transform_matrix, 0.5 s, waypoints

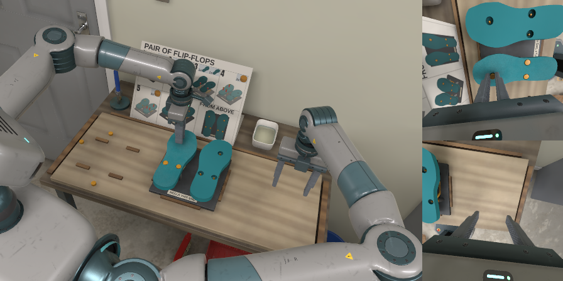R 579 -414 167, 0 0 -100, 12 -99 0, 80. L 633 -22 114, 0 0 -100, -97 -23 0, 15. Base. Camera -87 -398 978, 64 24 -73, 43 -90 9
right matrix: 0.992 0.123 0.000 0.579 0.123 -0.992 -0.002 -0.414 0.000 0.002 -1.000 0.167; gripper: 0.080
left matrix: 0.233 -0.972 -0.001 0.633 -0.972 -0.233 0.002 -0.022 -0.002 0.000 -1.000 0.114; gripper: 0.015
base: 0.000 0.000 0.000

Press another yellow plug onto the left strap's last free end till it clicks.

left matrix: 0.233 -0.972 0.000 0.633 -0.972 -0.233 0.002 -0.022 -0.002 0.000 -1.000 0.112; gripper: 0.025
